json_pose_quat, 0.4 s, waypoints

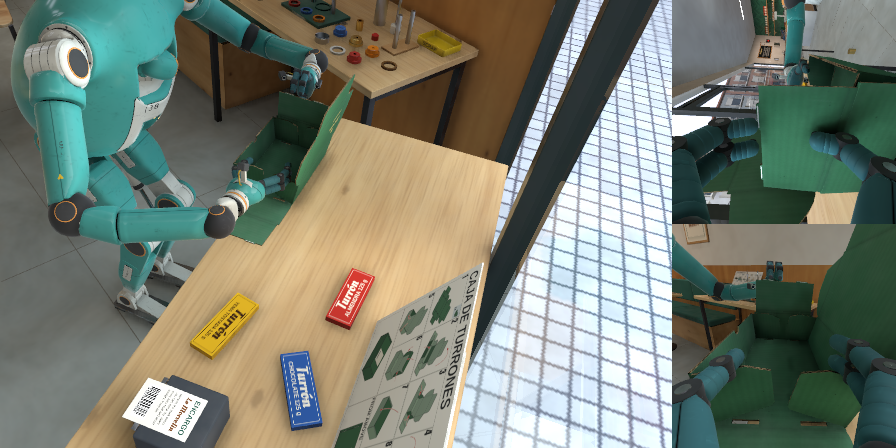R 502 -110 87, 3 100 -6, 99 -3 11, 88, tips 0 -51 146, 12 54 147, -12 54 146. L 484 117 133, 12 -99 0, 0 0 -100, 46, tips 0 32 130, 12 -31 131, -12 -31 131. Base. Camera 932 -1086 959, -17 69 -70, 94 33 10
{"right": {"position": [0.502, -0.110, 0.087], "rotation": [0.448, -0.495, -0.535, -0.517], "gripper": 0.088, "thumb": [0.000, -0.051, 0.146], "index": [0.012, 0.054, 0.147], "middle": [-0.012, 0.054, 0.146]}, "left": {"position": [0.484, 0.117, 0.133], "rotation": [0.044, -0.043, 0.705, -0.706], "gripper": 0.046, "thumb": [0.000, 0.032, 0.130], "index": [0.012, -0.031, 0.131], "middle": [-0.012, -0.031, 0.131]}, "base": [0.000, 0.000, 0.000]}

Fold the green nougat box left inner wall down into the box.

{"right": {"position": [0.500, -0.112, 0.074], "rotation": [0.449, -0.499, -0.535, -0.512], "gripper": 0.022, "thumb": [0.000, -0.014, 0.139], "index": [0.012, 0.019, 0.143], "middle": [-0.012, 0.019, 0.143]}, "left": {"position": [0.484, 0.118, 0.119], "rotation": [0.042, -0.044, 0.711, -0.700], "gripper": 0.047, "thumb": [0.000, 0.033, 0.129]}}
